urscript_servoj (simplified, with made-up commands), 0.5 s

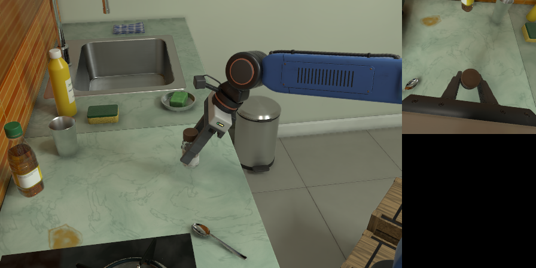R joints 79 -9 108 18 54 145, 448 -615 84, 33 -41 -85, -78 -63 0, 43. Camera 1076 -54 725, -64 -52 -57, -64 77 0
servoj([1.3759, -0.1614, 1.8930, 0.3162, 0.9343, 2.5269])
rq_move(170)

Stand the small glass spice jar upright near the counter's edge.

servoj([1.5235, -0.1504, 1.9386, 0.3558, 0.9079, 2.4252])
rq_move(179)
